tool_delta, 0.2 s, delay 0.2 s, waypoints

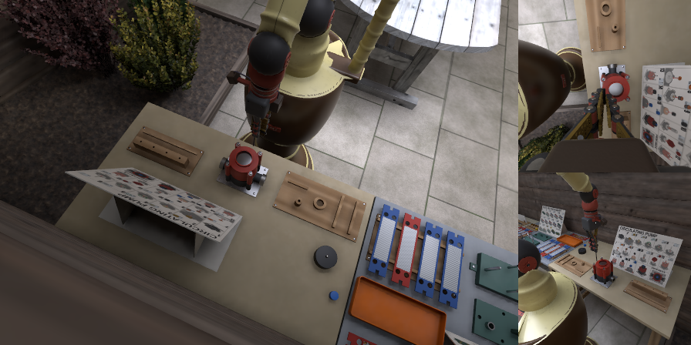R 55 702 455, 0 100 0, -43 0 -90, 4. Base. Camera 1756, 8 91 42, 100 -8 0

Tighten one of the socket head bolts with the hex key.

R467493502500501428496 B500500500
